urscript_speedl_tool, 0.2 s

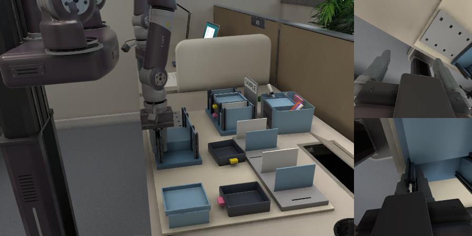R -81 467 895, 0 100 0, 99 0 15, 22. L -144 358 1315, -1 100 -1, 48 -1 -88, 94. Base. Camera 534, -2 39 92, 100 5 0

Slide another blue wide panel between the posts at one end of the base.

speedl(in_tool([-0.003, 0.004, -0.116, 0.00, 0.00, 0.00]), a=5) # right
rq_move(196) # right
speedl(in_tool([0.000, 0.000, 0.000, 0.00, 0.00, 0.00]), a=5) # left
rq_move(0) # left
set_base([0.000, 0.000, 0.00])
